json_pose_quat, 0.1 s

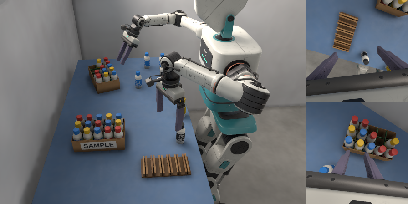R 566 -332 155, 46 21 -86, 42 -91 1, 46. L 360 300 213, 0 0 -100, 42 -91 0, 128. Base. Camera 501 1133 919, -7 -80 -60, -100 9 0
{"right": {"position": [0.566, -0.332, 0.155], "rotation": [0.052, -0.941, -0.212, -0.258], "gripper": 0.046}, "left": {"position": [0.360, 0.300, 0.213], "rotation": [0.002, 0.976, 0.217, -0.001], "gripper": 0.128}, "base": [0.000, 0.000, 0.000]}

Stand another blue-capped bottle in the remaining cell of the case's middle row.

{"right": {"position": [0.520, -0.299, 0.154], "rotation": [0.077, -0.925, -0.279, -0.247]}, "left": {"position": [0.360, 0.300, 0.214], "rotation": [0.001, 0.976, 0.217, 0.000]}}
